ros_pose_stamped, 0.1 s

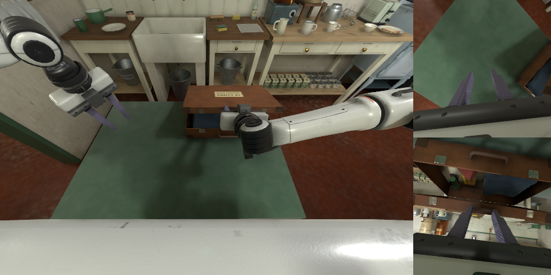R 537 -104 186, 86 1 -50, -1 100 0, 50. L 463 304 201, 18 0 -98, 75 -65 13, 45. Base. Head 0 55. Camera 142 0 558, 57 0 -82, 0 -100 0
right_pose: {position: {x: 0.5372, y: -0.1041, z: 0.1857}, orientation: {x: -0.001, y: 0.867, z: 0.003, w: 0.499}}
right_gripper: {position: 0.0499}
left_pose: {position: {x: 0.4634, y: 0.3035, z: 0.2006}, orientation: {x: 0.905, y: 0.417, z: 0.079, w: 0.038}}
left_gripper: {position: 0.0448}
base: {forward: 0.0000, left: 0.0000, turn_left: 0.000}
head: {pan: 0.000, tilt: 0.960}

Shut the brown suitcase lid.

right_pose: {position: {x: 0.5343, y: -0.1040, z: 0.1809}, orientation: {x: -0.002, y: 0.870, z: 0.000, w: 0.494}}
right_gripper: {position: 0.0468}
left_pose: {position: {x: 0.4632, y: 0.3033, z: 0.2011}, orientation: {x: 0.905, y: 0.417, z: 0.080, w: 0.038}}
